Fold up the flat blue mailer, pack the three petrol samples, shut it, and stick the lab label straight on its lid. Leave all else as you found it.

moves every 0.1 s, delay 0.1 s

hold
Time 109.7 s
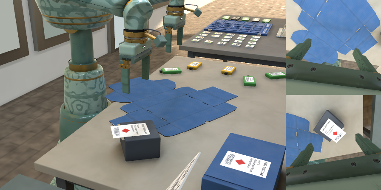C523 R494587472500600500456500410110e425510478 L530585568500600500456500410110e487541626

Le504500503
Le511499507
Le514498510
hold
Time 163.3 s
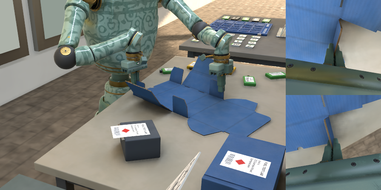C523 R490636588503600495427499432002e424592560 L583634578509599492573499568002e570587655

R510490491e503499500 L480490515503502505500
R514489489498502495500e504498498 L477491517
R516490487497502495500 L478494516499502503500
R516491486497502495500 L479498514495502499500
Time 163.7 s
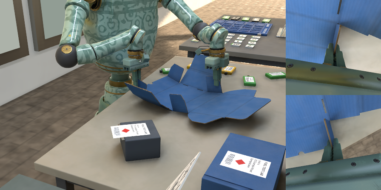C523 R492633585503600495428498431004e426590559 L579629585509599494572498569003e572589659

R517492485497502495500 L480499512490503494500
R517494486499502496500 L482501511486504490500
R516495487505502502500 L483502509486503490500
R514497489511503509500 L484503508488503491500
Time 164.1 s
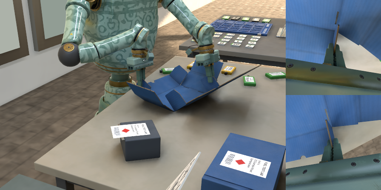C523 R497630580504600494428498431003e429588557 L574629590523595479572498569003e573596671

R514499488514503512500 L486504506493504495500e495512518
R512502489515502512500 L488504506497504500500
R511504491512502509500 L489505504500503502500
R509505493508503507500 L490505502
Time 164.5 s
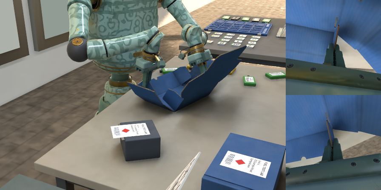C523 R501629575484598515428499431003e439582554 L571629593534587465572499569003e571601679

R506505496504503503500e509504503
R504504499501502500500 L493504500
hold
hold
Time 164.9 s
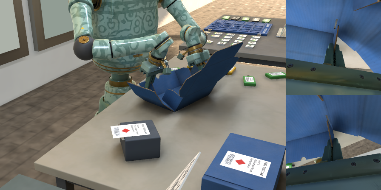C523 R503629573476594524428500431002e445581554 L570629594534587465572499569003e571602679

R507508495497502497505 L493507504503503503505
R512512490496502495500 L492510507503503504500
R515519488495503494500 L490514509
R515523488495502494500 L489519509503502503500
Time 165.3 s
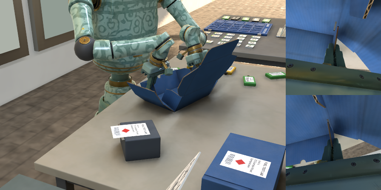C523 R506631571479595522428500431003e445582555 L569630595533588465573500569003e571602681

R513524491495501495500 L489523508504502503500
R510523494496501496500 L490524507
R506516497 L492523505
L494520504502501502500
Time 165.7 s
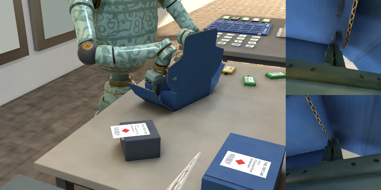C523 R511639566484597516427500431003e447588559 L565636599531589467573500568003e570604684

L495519503
R501504501500501499500 L497516502
L497514501
hold
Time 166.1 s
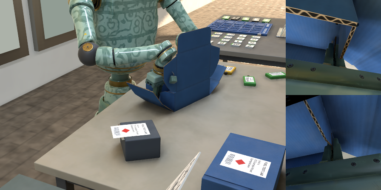C523 R511640566485598516427500432003e447589559 L564640600531590468573499568003e569605685

hold
hold
hold
R500504501500501499513
hold
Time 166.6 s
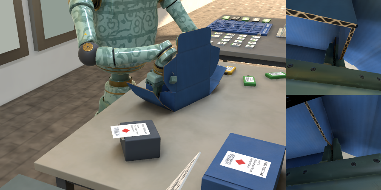C523 R511640566485598516427500432003e448589559 L564640600530590468573500568003e569605685

hold
hold
R501495499e500501501
R503477496499500499500
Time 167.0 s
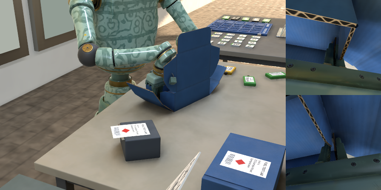C523 R511641566486598516426500432016e447589560 L564640600530590468573500568003e569605685

R504459494498499498500
R501453492494499495500
R495455491492498492497e485478485
R489460485493498491500e478483488
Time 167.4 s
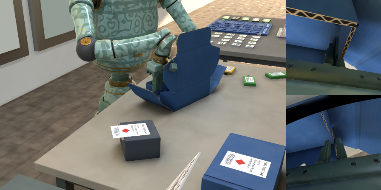C523 R512626564490599511427500432016e446581554 L564640600530590468573500568003e569605685

R483467477494498492500e472485489
R478475469498499495492e470487492
R476482463501500497484e470490495
R472490461502500498500e469494498
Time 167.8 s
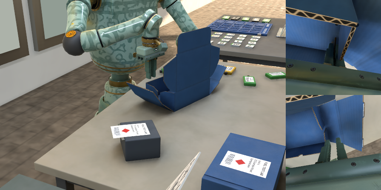C523 R505611555502600502429503429016e434575550 L564640600530590468573500568003e569605685

R469499463502500498500e469498501
R471510468502500499500e473505505
R476520475501500499500
R485533484
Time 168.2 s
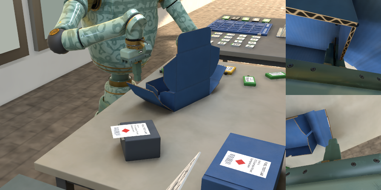C523 R492610539505600506429508430000e421574550 L564640600530590468573500568003e569605685

R493539493500500500500
R499526498
hold
R501501500
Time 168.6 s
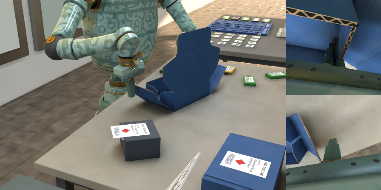C523 R487623535506600506430509430000e417581555 L564640600530590468573500568003e569605685

hold
hold
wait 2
R501501499
hold
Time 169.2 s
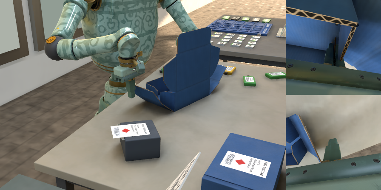C523 R487623535506600506430508430000e417581555 L564640600530590468573500568003e569605685

hold
hold
R510503511
R520504522e514508502
R524495526e519504499
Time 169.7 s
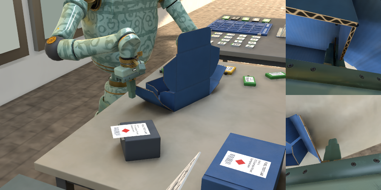C523 R489624537506600506430509430000e418582555 L564640600530590468573500568003e569605685

R525485526e521497495
R525482525501500499500
R525484524502500498500
R524493522504500497500
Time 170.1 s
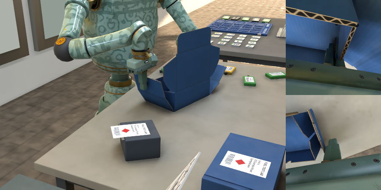C523 R500619548507600506429509430000e427582553 L564640600530590468573500568003e569605685

R525503525507499494510
R525512526509499492508e511521513 L497510499501501500505
R526517527510499491526e510526517 L494510497499502501505
R524518525511500491500e507526517 L491511496498503502505
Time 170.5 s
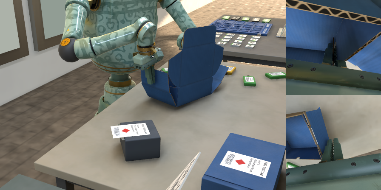C523 R508617555515598514431521431002e431584555 L566640601531590471572498569008e570605685

R520517520510500492540 L490511496498504503505
R517520519507499496532
R519523519503499500532 L491511497499503503505
R520527516495500503500 L489511497498504505505
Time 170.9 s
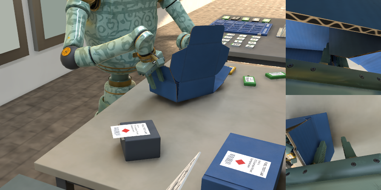C523 R514622561531591526436540435042e430593561 L566640601533590471571496570015e569605685

R519532512486501505515 L486510496498505506505
R496492494502500501485 L510497501501499496497
hold
L502495500500499499497
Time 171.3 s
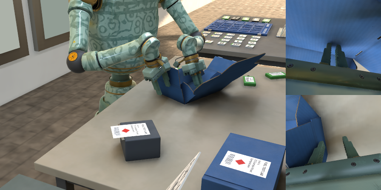C523 R518626564532592524437539433045e432596563 L567642601533590471571496570007e569605685

R499501500500500501500
hold
hold
hold
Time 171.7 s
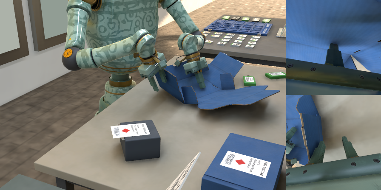C523 R516623562532591527437542434045e430594562 L568641601534590472570496571000e570605685

hold
R479499504498504504500e484497499 L500504501
R458497508497508509500e467491496 L500507501
R454493515496507510500e466485493 L499507500
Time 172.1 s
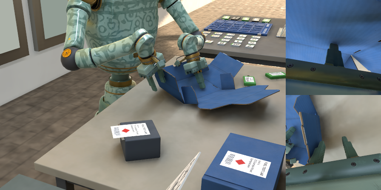C523 R512623563530592525434539436045e427594562 L568641601534590472571496571000e569605685

R459491522495505510500e473482492 L499506500
R466489529494503510500e483482491
R473487535493500509500e497483489 L500502501
R485487540494499509500e516485486
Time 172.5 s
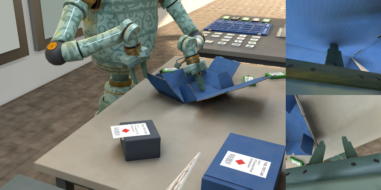C523 R495619572519597514424524439045e415587558 L568643601534590472570496571000e569605685

R497488542494500509500e536486485
R510490539494500509500e553486486
R522492534495500507503e563486491
R532496527497500505500e563490499
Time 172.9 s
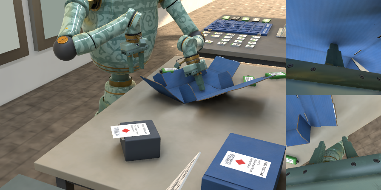C523 R493614589506600504422507438045e429580552 L568643601534590471570496571000e569605685

R539500520498499504503e556495507
R542506510e544503513
R540510502499500500500e531510515
R524508498
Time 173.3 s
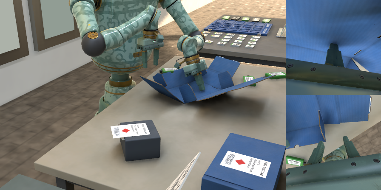C523 R509615598500600500422500437050e454578555 L568643601534590471571496571000e569605685

R508503499
R501500500
hold
hold
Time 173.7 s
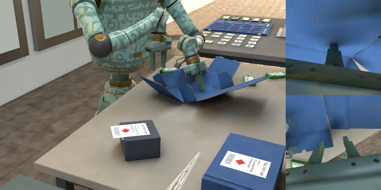C523 R515617597500600499422500437050e458580557 L568643601534590471570496571000e569605685

hold
hold
R499500500
hold
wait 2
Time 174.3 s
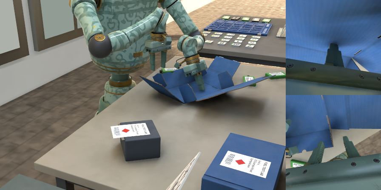C523 R515617597500600499422500437050e458580557 L568643601534590471570496571000e569605685

R502511500502500502500
R504523500503501503500
R503526501e495523513
R501523501501500500488e493522513
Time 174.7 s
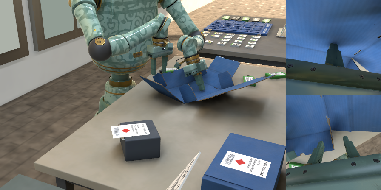C523 R516623597497600502422499438050e458584559 L568643601534590471571496571000e569605685

R500515501
R500507501500500500462
R502503502
R503501503
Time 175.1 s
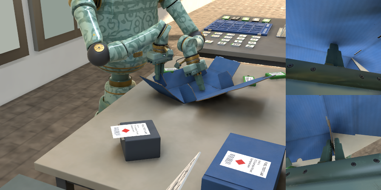C523 R516629598497600503422500438002e456590563 L567643601534590471571496571000e569605685

R503500502
L500499501501501500507
L500484500503502504500
L502467499506502507506
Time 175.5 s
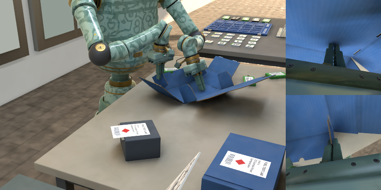C523 R517629598497600503422499438002e457590563 L568642601533590472571495570004e569605685

L507461498508503508500
L513464497508503509511
L521468495508503509500
L528473495508503508512
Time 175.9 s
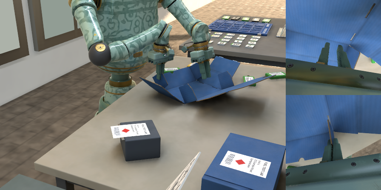C523 R517629598497600503422499438002e457590563 L572626600520596481575497567021e574599678

L532478497507502508500e514478487
L535484500506502508517
L537491504506503507500
L536497507505502505500
